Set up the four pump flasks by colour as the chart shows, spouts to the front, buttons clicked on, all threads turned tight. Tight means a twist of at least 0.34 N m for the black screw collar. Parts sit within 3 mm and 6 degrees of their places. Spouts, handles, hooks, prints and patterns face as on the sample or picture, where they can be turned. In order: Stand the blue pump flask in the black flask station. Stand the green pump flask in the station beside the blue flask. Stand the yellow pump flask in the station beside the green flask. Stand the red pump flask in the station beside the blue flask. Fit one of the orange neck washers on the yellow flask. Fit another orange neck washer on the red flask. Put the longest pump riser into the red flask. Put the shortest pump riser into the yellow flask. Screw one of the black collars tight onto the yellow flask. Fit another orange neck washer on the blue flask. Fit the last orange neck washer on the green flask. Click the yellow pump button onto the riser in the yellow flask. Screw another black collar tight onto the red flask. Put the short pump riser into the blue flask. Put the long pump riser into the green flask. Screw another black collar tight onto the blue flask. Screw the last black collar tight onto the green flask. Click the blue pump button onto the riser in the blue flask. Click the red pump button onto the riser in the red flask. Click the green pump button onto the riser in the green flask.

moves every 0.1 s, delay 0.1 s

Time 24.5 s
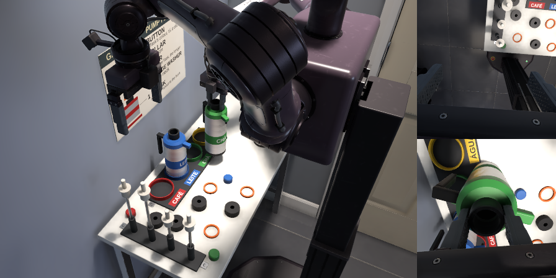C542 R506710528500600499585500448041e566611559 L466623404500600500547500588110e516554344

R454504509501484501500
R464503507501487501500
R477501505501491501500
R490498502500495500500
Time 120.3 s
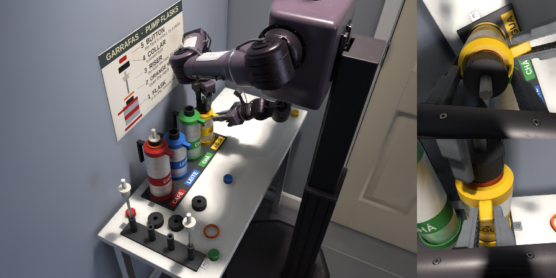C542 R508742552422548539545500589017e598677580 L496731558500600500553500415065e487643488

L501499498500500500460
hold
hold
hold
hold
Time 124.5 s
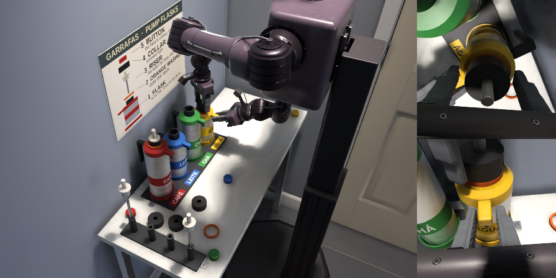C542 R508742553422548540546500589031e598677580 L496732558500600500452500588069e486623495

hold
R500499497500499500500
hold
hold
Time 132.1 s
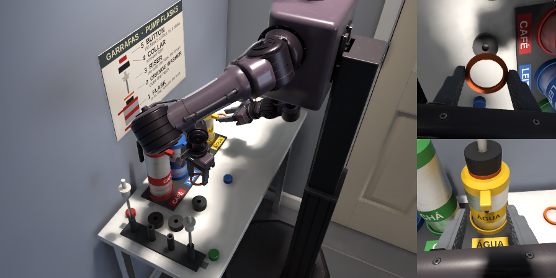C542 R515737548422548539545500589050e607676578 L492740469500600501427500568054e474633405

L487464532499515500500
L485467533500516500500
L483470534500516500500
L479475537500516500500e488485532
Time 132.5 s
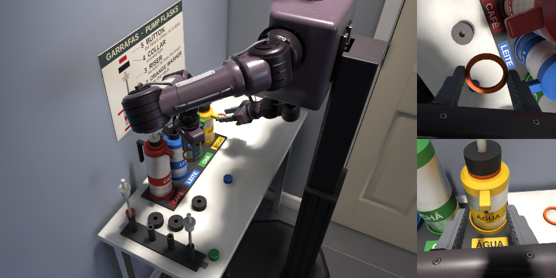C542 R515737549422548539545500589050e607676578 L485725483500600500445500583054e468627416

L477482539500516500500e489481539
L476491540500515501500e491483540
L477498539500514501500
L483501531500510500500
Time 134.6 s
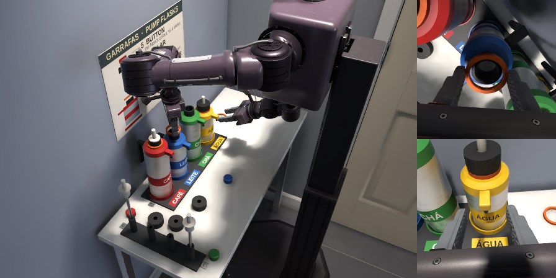C542 R516737549422548539545500589050e608677578 L470722508500600500474500597054e463621441

L501510500
L501510499
L501509499
L501509499
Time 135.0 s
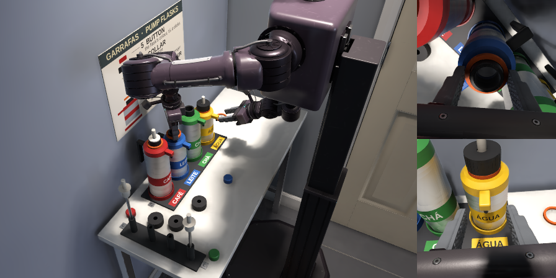C542 R516737549422548539545500589050e608677578 L470726508500600500474500597054e463623442

L501507499
hold
hold
L501500499500500500515
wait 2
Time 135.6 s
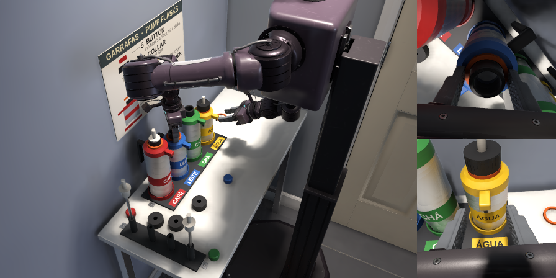C542 R516737549422548539545500589050e608677578 L470729508500600500474500597054e463625443

hold
hold
hold
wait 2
R506497504500501497500e507496500 L500492500
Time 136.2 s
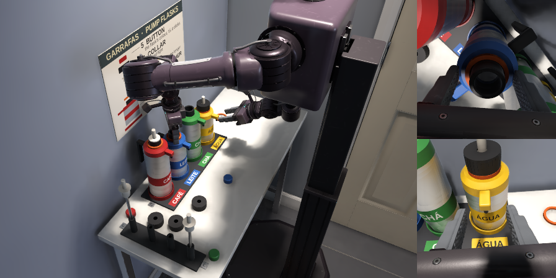C542 R516737549422548539545500589050e608677578 L470729508500600500474500597069e463625443

R512494510500503494500e515493500 L500485500
R516494516500505490500e517493500 L501483500
R517496519500507486500e516495499 L502485499
R513499521498507484500e512496498 L501490499
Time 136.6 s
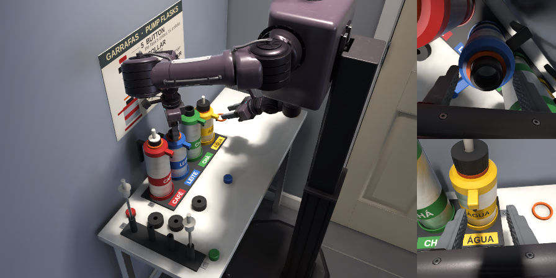C542 R520736553428555542548496587050e613675578 L470724508500600500474500597069e463622442

R509503523497507484500e508497499
R506507526496506485500
R504510527496506486500
R502509523496505489500
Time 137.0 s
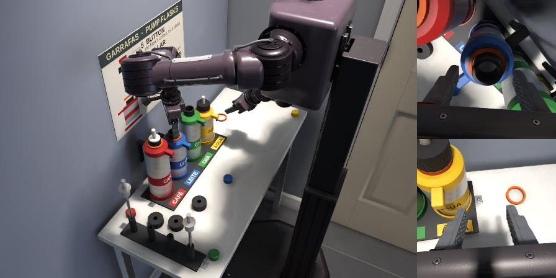C542 R524737562446570546554488583050e617672579 L470722508500600500474500597069e463621441

R502507516497503492500
R502503508
hold
R500499498500500500500
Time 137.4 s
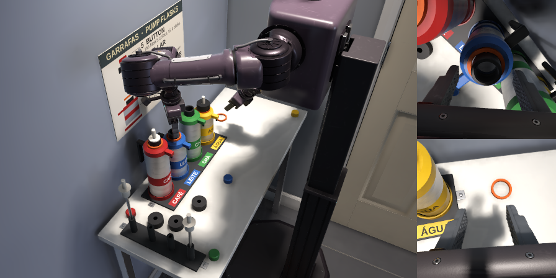C542 R524741571460580545557483580050e617670582 L470722508500600500474500597069e463621441

hold
R500499499
hold
L501499500
R501499499
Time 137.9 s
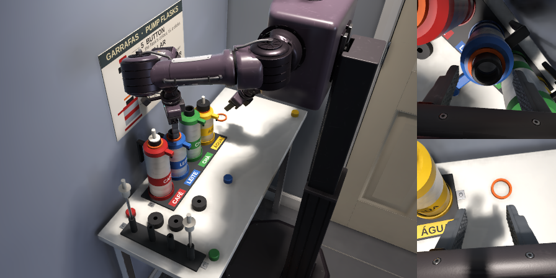C542 R524741571460580545557483580050e617670582 L470722508500600500474500597069e463621441

hold
L501499499
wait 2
Re495497507
Re486491519
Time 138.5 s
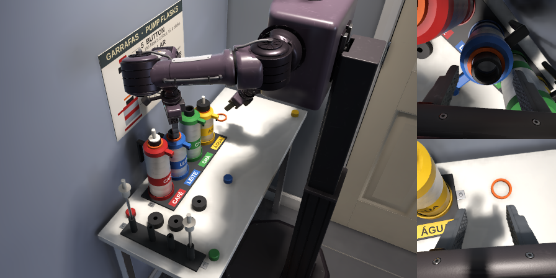C542 R524741571460580545557483580050e617670582 L470722508500600500474500597069e463621442

Re480487526
Re478485526
Re479485523
Re480484521 L501499499
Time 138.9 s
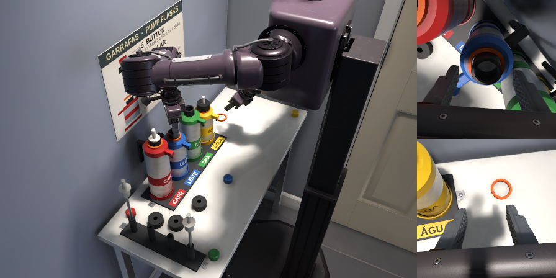C542 R524741571460580545557483580050e609665592 L470722508500600500474500597069e463621442

Re481484519
Re482485516
Re483484515
Re484484513
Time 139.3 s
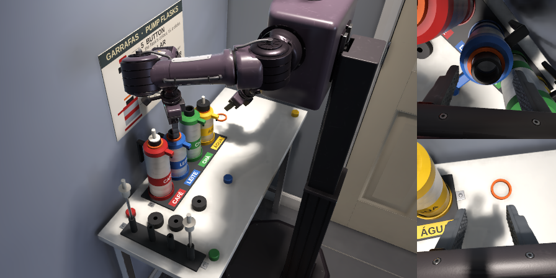C542 R524741571460580545557483580050e600658600 L470722508500600500474500597069e463621442

Re479479516
Re483482512
Re482481512
Re485484509
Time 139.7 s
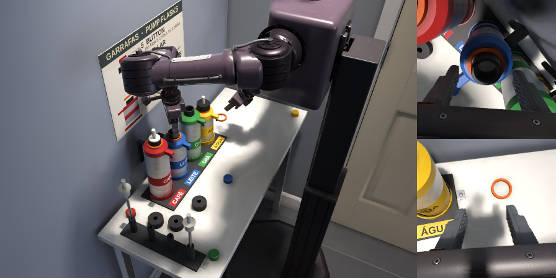C542 R524741571460580545557483580050e592652605 L470722508500600500474500597069e463621442

Re489488506
Re490489505
Re490490504
Re490491503
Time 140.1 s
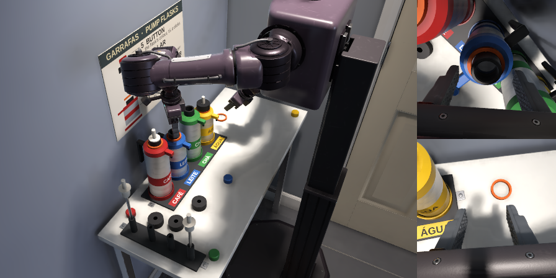C542 R524740571460580545557483580050e585645608 L470722508500600500474500597069e463621442

Re490492502
Re490494501
hold
hold
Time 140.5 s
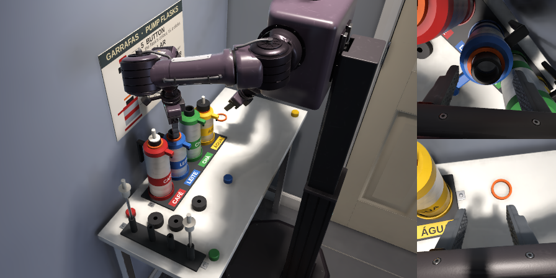C542 R524740571460580545557483581050e578641609 L470722508500600500474500597069e463621442

hold
R501504503497499499519e508500501 L504491495
R499509507495498497500e514499503 L507484489500499500500
R497513511492496495500e521500502 L511486478500497500500
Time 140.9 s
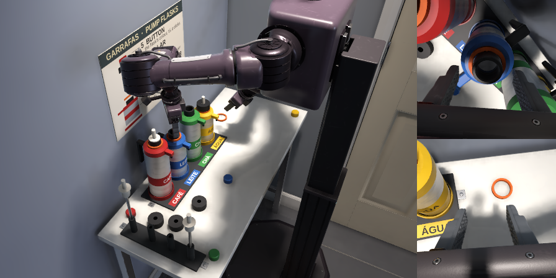C542 R524741572460581543556484581050e579640609 L471720507500600500474500597069e463620441

R496517514490494493500 L515492467500496500500
R496519517489494492500 L513500458500496500500
R495520517488494491500 L509507455500496500500
R493521519489494490500 L504509462
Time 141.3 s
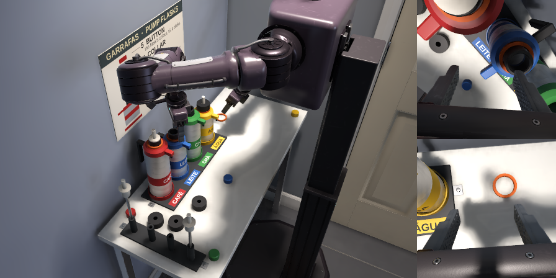C542 R522749578466590529549491587069e587640610 L476717495500600500469500595069e464618428

R492522521490494489500 L499507474
R493521521491494488500 L498504487
R495520520491494488500
R496518519492494487500e470505493
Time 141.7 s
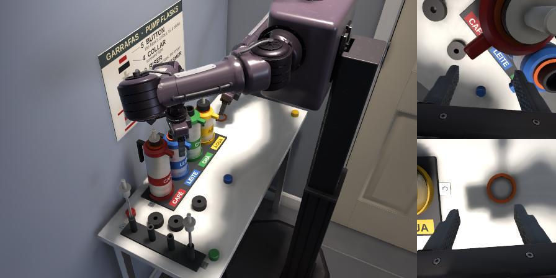C542 R519758587480597512539497592069e582640610 L476720483500600500467500594069e467619416

R497516517494495488500
R496511513496496491500
R498507507498497493500
R499503503 L501499499500499500500
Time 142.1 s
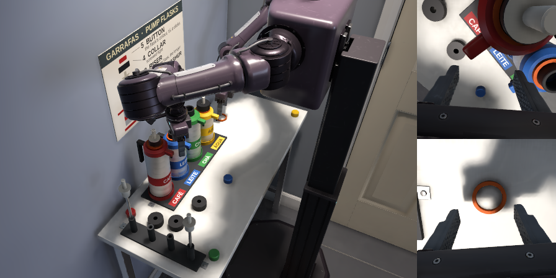C542 R517765594495600502533500595069e571643607 L476720483500600500467500594069e467619416

R501501501500500499500
L502499499500500500500
R501499499
hold
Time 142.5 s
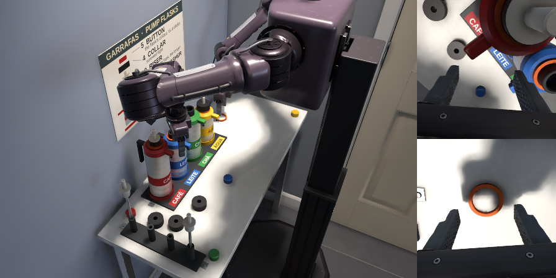C542 R517767596500600500531500595069e569644605 L476720483500600500467500594069e466619416

L500500500
R500499499
R499499499
hold
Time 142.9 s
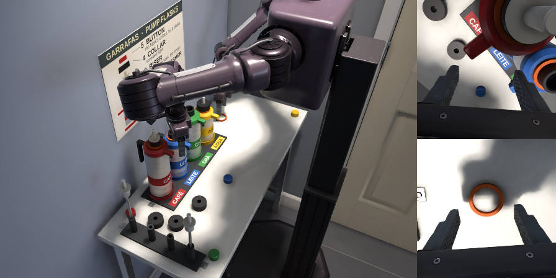C542 R517767596500600500531500595069e569644605 L476720483500600500467500594069e466619417

hold
hold
R501506500
R501514500
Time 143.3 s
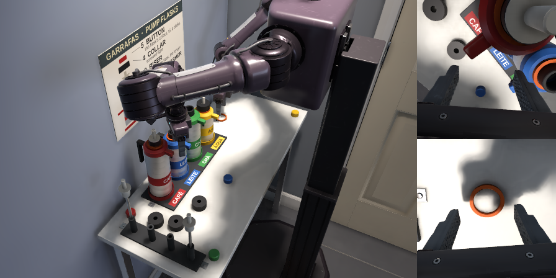C542 R516767596500600500531500595069e568644605 L476720483500600500467500594069e466619417

R501519499
R501519499
R501516500
R501512500
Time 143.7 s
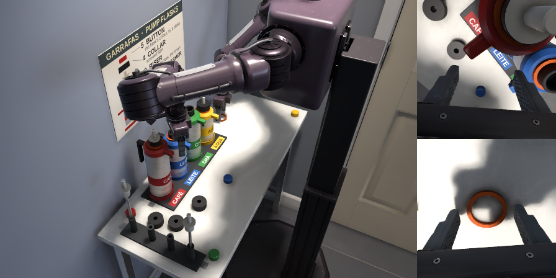C542 R516776596500600500531500595069e566649602 L476720483500600500467500594069e466619417

hold
R502501499
hold
R501499500500500500479
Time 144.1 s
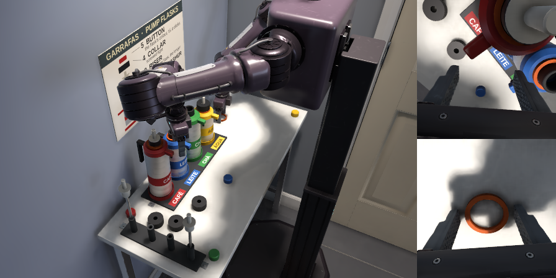C542 R516778596500600500531500595069e565651600 L476720483500600500467500594069e466619417

hold
hold
hold
hold
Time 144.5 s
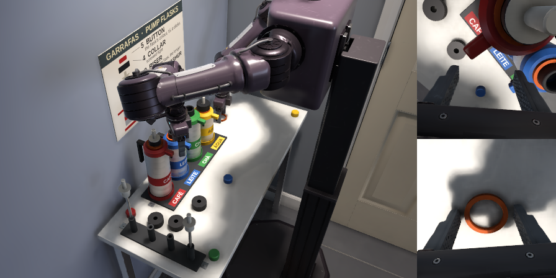C542 R516778596500600500531500595060e565651600 L476720483500600500467500594069e466619417

hold
R501497499
R501489499500500500493
R500479499500500500504e503487509
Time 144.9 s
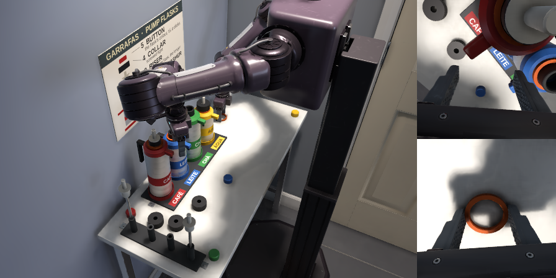C542 R516777596500600500531500595054e565651600 L476720483500600500467500594069e466619417

R499468496e505481512
R497459491500499500500e507478513
R494454486e505478511
R492452482500499500500e502479509
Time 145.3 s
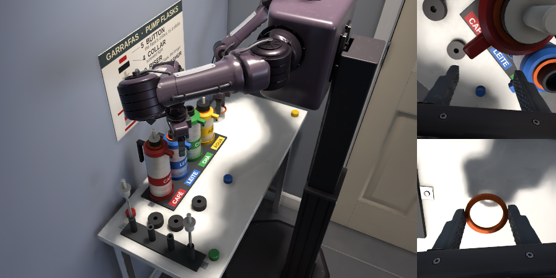C542 R515762593500600500530500595054e569643606 L476720483500600500467500594069e466619417

R492452480500498500500
R491453479
R491453477499499499500
R491454476499498499500
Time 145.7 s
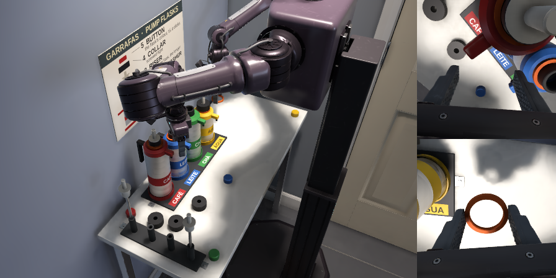C542 R511741585499600500528500596054e570634610 L476720483500600500467500594069e466619417

R490455475500498499500e485484499
R489456473500498500500
R486459470500498500500e477482495
R483464467500497500500e468474491
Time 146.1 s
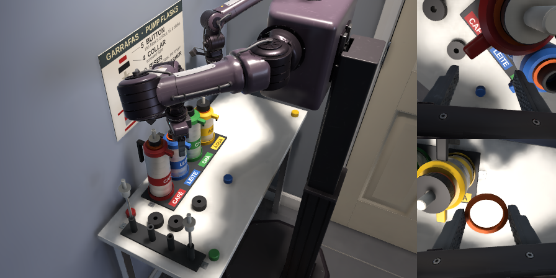C542 R506721573499600500525500597054e566627610 L476720483500600500467500594069e466619417

R478472464500497499500e459473484
R474481460500497499500e455478477
R474490457500498500500e455488472
R474497455500498501500e460497470
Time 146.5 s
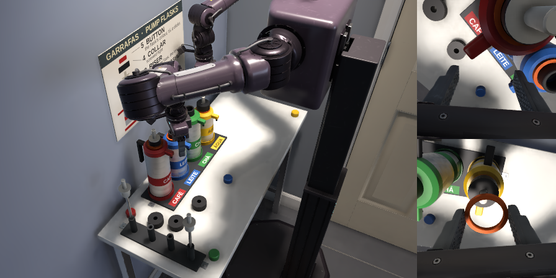C542 R495710557500600500521500598054e550617603 L476720483500600500467500594069e466619417

R477503454
R479505456
R484505466500499500500
R490503477
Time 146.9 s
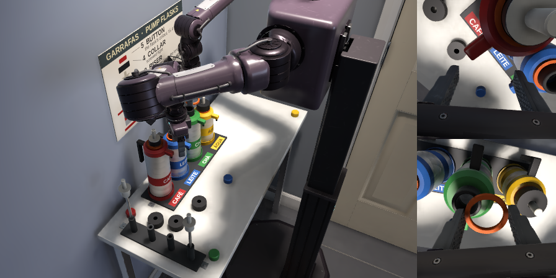C542 R486712540500600500520500598054e534618589 L476720483500600500467500594069e466619417

R496501489
R500500498499500501500
hold
hold
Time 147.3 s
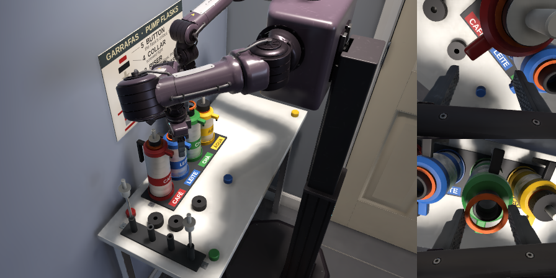C542 R483713533500600500519500598054e530619584 L476720483500600500467500594069e466619417

hold
hold
hold
hold
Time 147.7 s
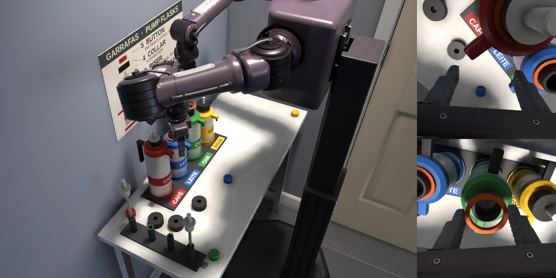C542 R483713533500600500519500598054e530619584 L476720483500600500467500594069e466619417

hold
R502504501
R502509501
R502511500
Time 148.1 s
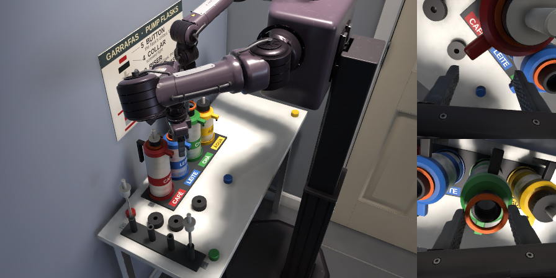C542 R483714533500600500519500598054e530619584 L476720483500600500467500594069e466619417

R501511500
R501510501
R502510501
R502510501
